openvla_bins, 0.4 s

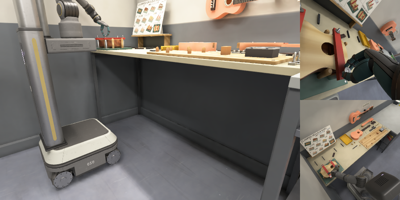R -365 -536 1448, 1 96 29, 99 2 -11, 13, tips 13 25 104, 20 49 105, 5 52 105. Base. Camera 877, -1 -95 -32

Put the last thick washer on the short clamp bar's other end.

128 132 129 128 128 128 0 128 128 128 128 128 128 128 128 128 128 128 128
